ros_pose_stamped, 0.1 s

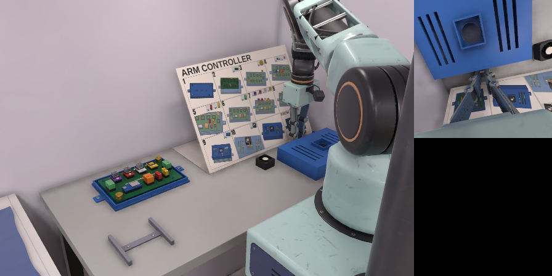R 539 -435 28, 0 -1 -100, -4 100 -1, 13. Base. Camera -210 449 598, 72 -52 -45, -59 -81 -1
pose: {position: {x: 0.5389, y: -0.4351, z: 0.0277}, orientation: {x: -0.021, y: 1.000, z: -0.004, w: 0.001}}
gripper: {position: 0.0127}
base: {forward: 0.0000, left: 0.0000, turn_left: 0.000}

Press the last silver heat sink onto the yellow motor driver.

pose: {position: {x: 0.5389, y: -0.4351, z: 0.0332}, orientation: {x: -0.021, y: 1.000, z: -0.004, w: 0.001}}
gripper: {position: 0.0000}
base: {forward: 0.0001, left: 0.0000, turn_left: 0.000}
